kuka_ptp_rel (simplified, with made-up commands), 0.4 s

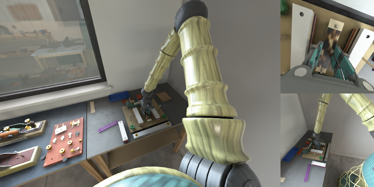R joints 133 30 -4 117 -56 -19 40, 599 -421 47, 0 0 -100, 21 98 0, 35. Torso joints 776. Base. Camera 122 -48 758, 65 -43 -63, -55 -83 0

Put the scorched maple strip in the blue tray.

PTP_REL {A1 6.32, A2 1.55, A3 0.56, A4 1.22, A5 1.79, A6 -5.73, A7 -0.96}
GRIP(25.4)
